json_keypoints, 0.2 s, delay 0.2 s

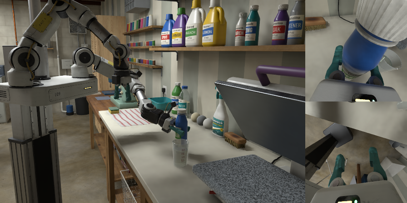R 396 24 263, 0 -1 -100, 97 -24 0, 60. L 643 139 111, 94 -4 -34, -5 -100 0, 59. Camera 959 -884 464, -41 89 -20, 91 42 0
{"right": {"points": [396.3, 25.2, 383.4, 357.8, 34.1, 263.3, 435.1, 14.8, 263.5]}, "left": {"points": [530.9, 144.7, 152.0, 641.6, 100.0, 110.9, 645.3, 178.8, 110.7]}}

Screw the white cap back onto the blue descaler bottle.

{"right": {"points": [396.4, 24.8, 383.4, 357.8, 33.8, 263.3, 435.1, 14.5, 263.5]}, "left": {"points": [609.4, 146.6, 150.3, 719.4, 104.8, 108.5, 723.8, 173.9, 108.3]}}
